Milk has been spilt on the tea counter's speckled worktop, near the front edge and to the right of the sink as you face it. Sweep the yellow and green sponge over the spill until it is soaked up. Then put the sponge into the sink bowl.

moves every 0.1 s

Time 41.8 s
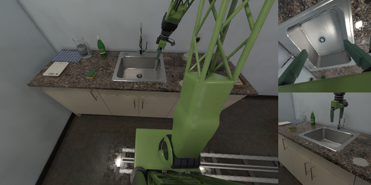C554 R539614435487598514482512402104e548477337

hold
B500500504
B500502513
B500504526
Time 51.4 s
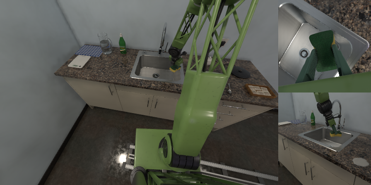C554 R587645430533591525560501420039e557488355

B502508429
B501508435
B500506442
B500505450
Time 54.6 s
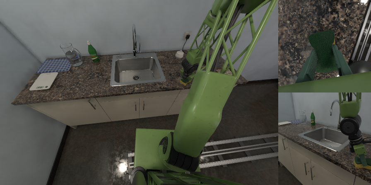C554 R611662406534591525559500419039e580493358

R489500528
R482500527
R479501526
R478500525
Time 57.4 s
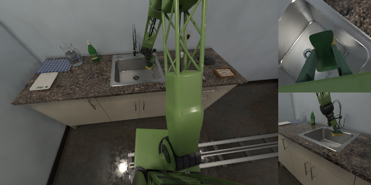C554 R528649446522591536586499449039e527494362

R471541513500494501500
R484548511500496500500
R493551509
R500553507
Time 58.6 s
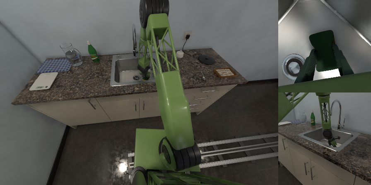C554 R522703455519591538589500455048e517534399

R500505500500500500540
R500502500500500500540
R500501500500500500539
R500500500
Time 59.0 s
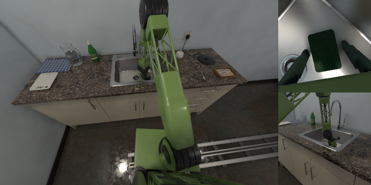C554 R522704455519591538590499455099e517535400

hold
hold
hold
R500491499
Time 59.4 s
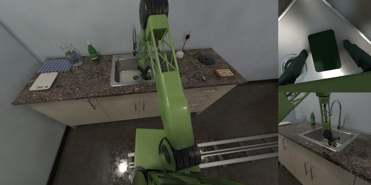C554 R522704455519591537590499455103e517535400

R499481498
R499468496
R500461494
R501454490
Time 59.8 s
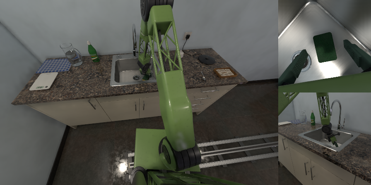C554 R521691453519591538590500455103e518525392

R502451488
R503450486
R503449486
R503449486
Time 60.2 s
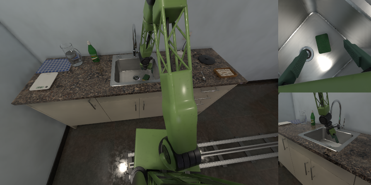C554 R523666447519591538590500456103e521507376

R503450486
R503452487
R502457488
R501468491
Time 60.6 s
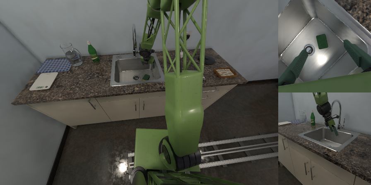C554 R524646441519591538590500455103e525492359

R501479494
R501490497
hold
hold
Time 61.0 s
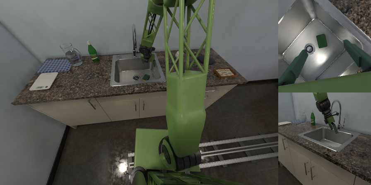C554 R524642440519591538590500455103e527488354

hold
hold
hold
hold
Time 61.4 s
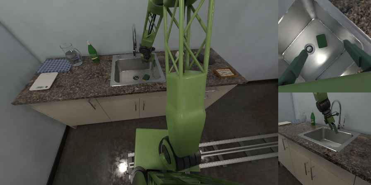C554 R524642440519591538590500455103e527489354

hold
hold
hold
hold
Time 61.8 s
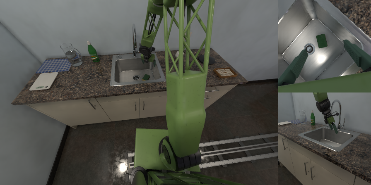C554 R524642440519591538590500455103e526489354

hold
hold
hold
hold
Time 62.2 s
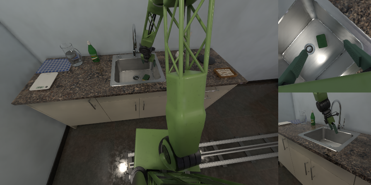C554 R524642440519591538590500455103e526489354

done
